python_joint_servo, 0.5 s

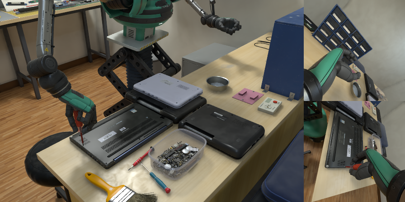R joints 17 122 -75 86 2 51 47, 208 -648 89, -3 -22 -98, 63 75 -19, 10, tips 16 33 124, 24 59 125, 6 56 125, -10 43 56, -22 42 51. L joints -66 59 31 137 41 22 95, 363 212 207, 37 -93 -2, -93 -36 -3, 42, tips 15 -18 124, 23 -75 126, 6 -75 125, -10 -40 66, -21 -39 60. Torso joints 228. Base. Camera 765 -1092 584, -47 72 -51, 84 54 -2
right.servo_j([0.301, 2.122, -1.304, 1.499, 0.038, 0.890, 0.815])
right.gripper.move(0.010)
right.move_thumb(0.016, 0.033, 0.124)
right.move_index(0.024, 0.059, 0.125)
right.move_middle(0.006, 0.056, 0.125)
right.move_ring(-0.010, 0.043, 0.056)
right.move_little(-0.022, 0.042, 0.051)
left.servo_j([-1.155, 1.024, 0.545, 2.400, 0.720, 0.388, 1.651])
left.gripper.move(0.042)
left.move_thumb(0.015, -0.018, 0.124)
left.move_index(0.023, -0.075, 0.126)
left.move_middle(0.006, -0.075, 0.125)
left.move_ring(-0.010, -0.040, 0.066)
left.move_little(-0.021, -0.039, 0.060)
torso.move(0.228)
base.move(0.000, 0.000, 0.000)

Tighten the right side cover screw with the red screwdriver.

right.servo_j([0.302, 2.154, -1.337, 1.568, 0.146, 0.755, 0.954])
right.gripper.move(0.001)
right.move_thumb(0.019, 0.049, 0.119)
right.move_index(0.023, 0.049, 0.122)
right.move_middle(0.006, 0.052, 0.123)
right.move_ring(-0.010, 0.044, 0.056)
right.move_little(-0.021, 0.042, 0.050)
left.servo_j([-1.152, 1.024, 0.543, 2.401, 0.721, 0.385, 1.649])
left.move_thumb(0.015, -0.018, 0.125)
left.move_ring(-0.010, -0.041, 0.066)
